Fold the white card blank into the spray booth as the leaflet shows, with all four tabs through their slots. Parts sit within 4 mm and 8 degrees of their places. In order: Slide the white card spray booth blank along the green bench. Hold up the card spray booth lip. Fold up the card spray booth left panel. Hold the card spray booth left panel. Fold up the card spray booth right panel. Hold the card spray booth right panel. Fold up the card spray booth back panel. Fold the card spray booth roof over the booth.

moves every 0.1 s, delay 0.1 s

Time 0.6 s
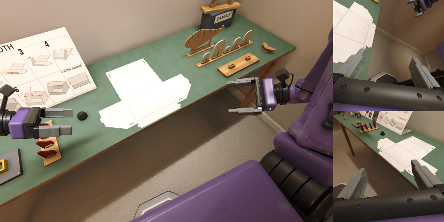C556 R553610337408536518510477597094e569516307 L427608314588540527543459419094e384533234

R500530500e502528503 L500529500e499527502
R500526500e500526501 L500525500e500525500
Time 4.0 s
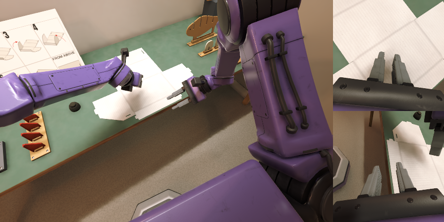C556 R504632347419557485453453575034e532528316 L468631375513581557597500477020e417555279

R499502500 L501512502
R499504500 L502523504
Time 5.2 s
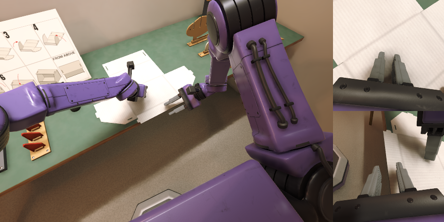C556 R501642347419556485453453575034e530535321 L472642372513580559597500478019e419559281

hold
hold
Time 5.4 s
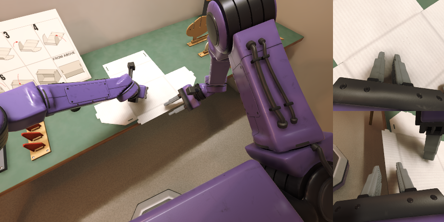C556 R501642347419557485454453575034e530536322 L472642371513580558597501478019e419559281

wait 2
R496501506 L502509497
R492502510 L502511497
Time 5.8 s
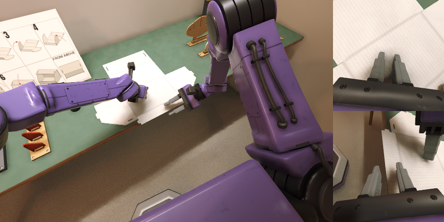C556 R501642347419557485454453575034e530536322 L472642371513580558597501478019e419559281

R493498511499500499500
R496492507497500498500
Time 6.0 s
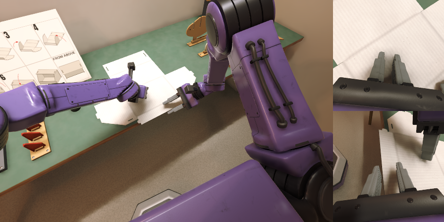C556 R500642350419557485453453575034e530536322 L472642371513580559597501478019e419559281

R496488508492500495500
R494487510487500492500e492495493
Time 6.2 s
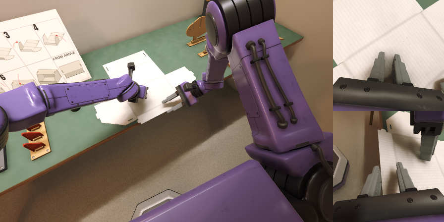C556 R499640350420558483452456576035e530536322 L472642371513580559597501478019e419559281

R492489514481500488500e490499495
R491490516478501486500e491505499
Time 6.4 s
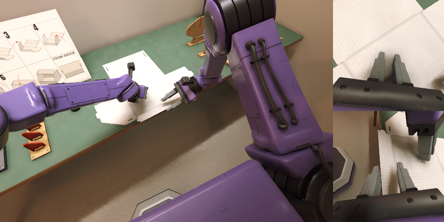C556 R498638351424560477450466580036e529535321 L472642372513580559598501478019e419559281

R491493516478501486500e495509503
R492496515481501487500
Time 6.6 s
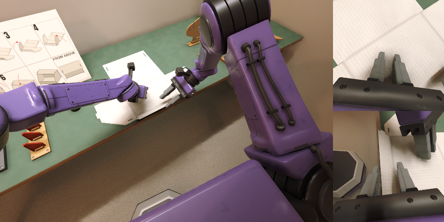C556 R497636353430563468447484583036e527535320 L472642372513580559598501478019e419559282

R495499511489501492500
hold
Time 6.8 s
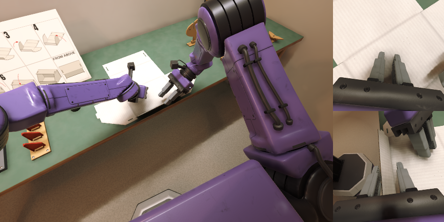C556 R496635355435564460446498584035e527537321 L472642371513580559598501478019e419559281

hold
hold
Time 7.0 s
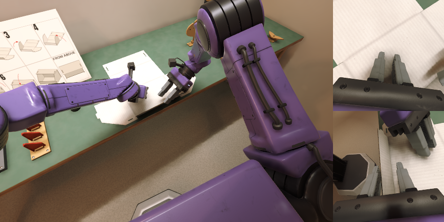C556 R496635356436565459447500585035e527538322 L472642371513580559598501478019e419559281

R499501503500501500465
hold
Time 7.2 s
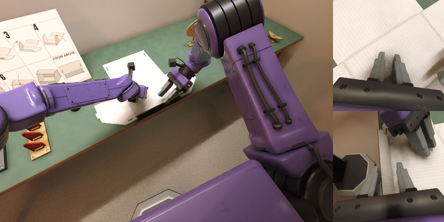C556 R496635356436565459447500585031e527538322 L472642371513580559598501478019e419559281

hold
hold
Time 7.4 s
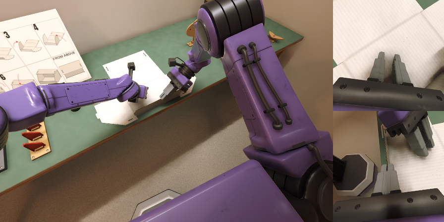C556 R496634356435565460447500585001e527538321 L472642371513580559597501478019e419559281

hold
hold
L496500493498499500500
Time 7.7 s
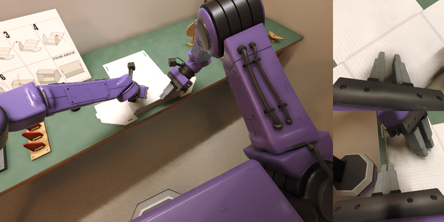C556 R496634356435565460447499585001e527538321 L472642371513580559597501478019e419559281

R500502501 L490488487498497500500
R500502501499500500500 L480474478500493500500
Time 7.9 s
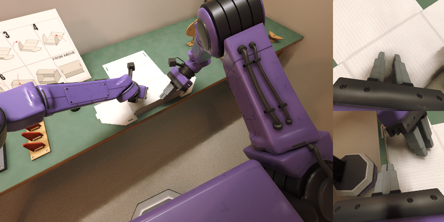C556 R496634356435565460447500585001e527537321 L472642370513580558598500478020e419558281

R499502501 L473463471503490500500
R499502502 L467469462507485500500
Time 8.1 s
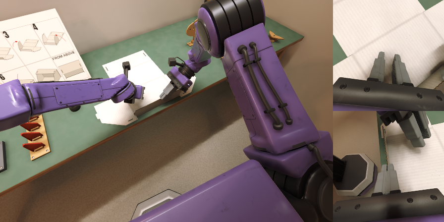C556 R496634356435565460447500585001e527537321 L468636365510580560599500483020e416554278

R498501504 L464479455511481500500
R497499506499500500500 L467488450512479500500
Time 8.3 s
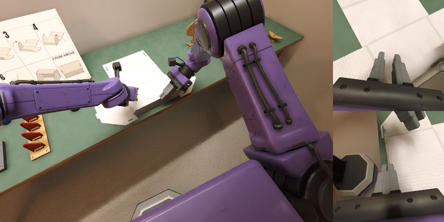C556 R495634356435565460447500585001e527538321 L462631358504577564600501492020e410547274

R496496507497500499500 L473492446511478500500
R496489507495500498500 L482496442508478500500
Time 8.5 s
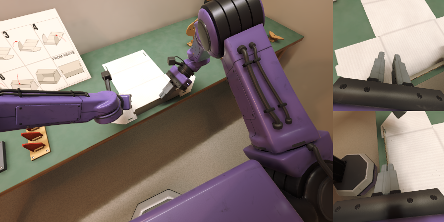C556 R495634357435565459447501585001e527538321 L456629349495571570600501506020e406542268

R496484507494500496500 L490500439505479500500
R496481507493500496500 L496511441502480501500
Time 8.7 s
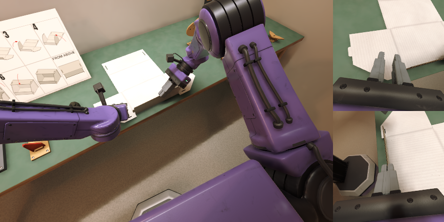C556 R494632358437564457447504585001e528538322 L453628338486568572598500519020e404539265

R497481506493500496500 L499521450501481501500
R498486504494500497500 L498531475500486501500e524511522
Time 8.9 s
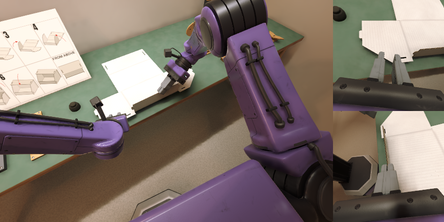C556 R493628360438564454447509584001e528538322 L452630328478567571595500531020e405537266

R499492502496500498500 L496533501500492500500
L491525522
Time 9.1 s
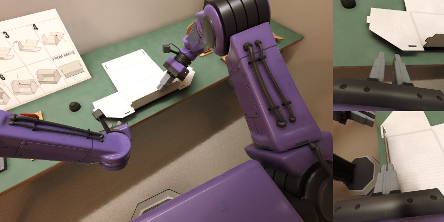C556 R493626361440564452448513584001e529538322 L452636324471567569592500539020e410539269

L488513528
R500501500500500500500 L488497523500499501500
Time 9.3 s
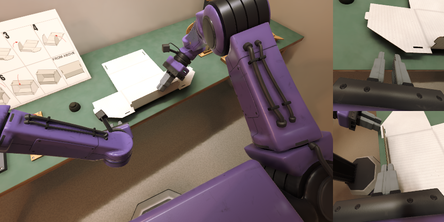C556 R493626360440564452448514584001e529538322 L450641328471567568592500540020e411543272

R500503499501500501500 L491486514
R501508498503500502500e495503499 L496479510501500501500
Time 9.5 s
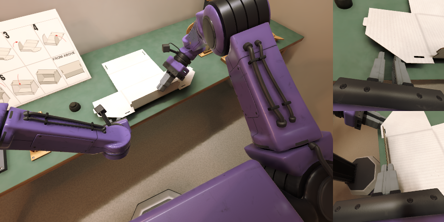C556 R493626361440564452448514584001e530538322 L448640332470567568591500541020e410545272

R502513497505500503500 L498478512
R502518497507499504500 L504480515502500500500
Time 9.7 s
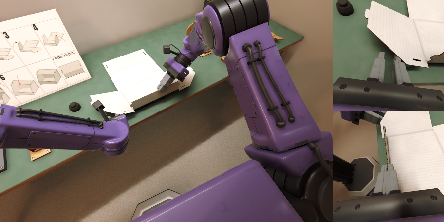C556 R493627360438564454448511585001e529538322 L447636334469566568592501540020e409542271

R502521497507499504500 L510481519
R502519497506499503500 L517482521502500501500
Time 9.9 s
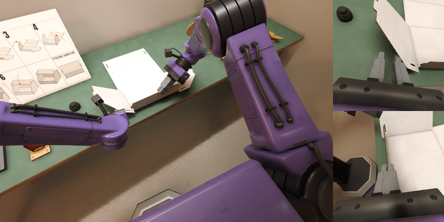C556 R493630360436564457448506585001e528538322 L448632337469566569591500540020e409541270

R502514497504499502500 L520482522
R501507498 L520486520
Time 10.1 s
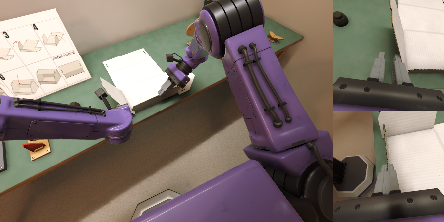C556 R494634360435564460448501585001e528539322 L451629341469565570592500540020e411540271

L519491516
L516496512e514500506
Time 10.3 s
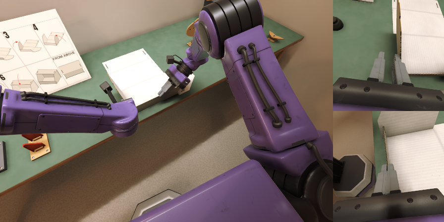C556 R494635360434564460448499585001e528540323 L455627345469564570591500541019e414540272

L511498508
L506499504
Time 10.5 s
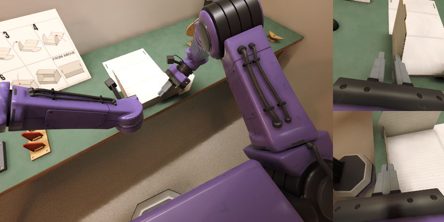C556 R494635360435564460448499585001e528540322 L458626346469564570591501540019e417540273

L503500502
hold
